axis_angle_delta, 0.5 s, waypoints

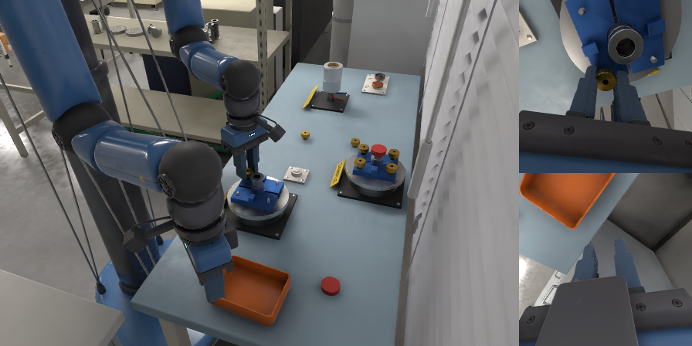R 433 -359 133, 0 -1 -100, 73 -68 0, 24. L 351 -25 92, 0 0 -100, -46 -89 0, 23. Base. Camera 654 -668 643, -31 72 -62, 93 36 -4

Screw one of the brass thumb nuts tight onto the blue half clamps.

right position: 0.0 0.0 0.0
left position: 0.0 0.0 0.0; gripper: 3.8
base: 0.0 0.0 0.0
